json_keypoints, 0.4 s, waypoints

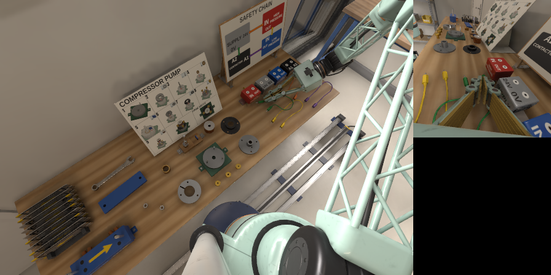R 698 178 27, -54 63 -55, 73 68 7, 2. Base. Camera 34 234 840, 37 17 -92, 41 -91 0
{"arm": {"points": [763.0, 102.0, 92.9, 689.8, 170.5, 26.1, 705.7, 185.5, 27.6]}, "base": [0.0, 0.0, 0.000]}

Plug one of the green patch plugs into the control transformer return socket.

{"arm": {"points": [757.5, 90.5, 91.0, 675.5, 150.9, 23.3, 710.0, 183.0, 26.7]}}
